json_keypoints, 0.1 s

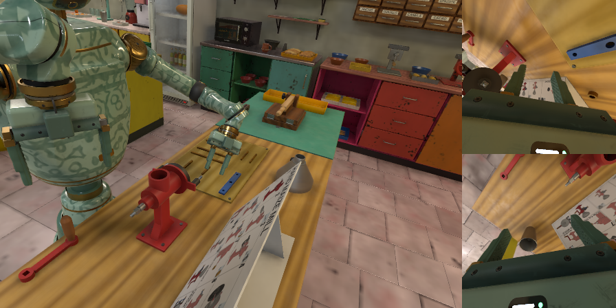R 410 -287 340, 0 0 -100, 50 87 0, 110. L 469 166 100, 0 -64 -77, 78 48 -40, 47. Base. Camera 799 -523 622, -32 80 -51, 90 43 10
{"right": {"points": [409.2, -286.8, 460.3, 377.0, -343.2, 340.3, 442.1, -230.6, 340.4]}, "left": {"points": [469.2, 242.9, 191.7, 495.4, 181.6, 86.6, 443.4, 149.8, 113.2]}, "base": [0.0, 0.0, 0.000]}

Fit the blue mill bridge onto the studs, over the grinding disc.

{"right": {"points": [409.1, -286.8, 460.4, 376.9, -343.1, 340.4, 441.9, -230.6, 340.5]}, "left": {"points": [474.1, 243.3, 194.3, 502.6, 191.9, 84.5, 446.3, 162.2, 104.0]}, "base": [0.0, 0.2, 0.000]}
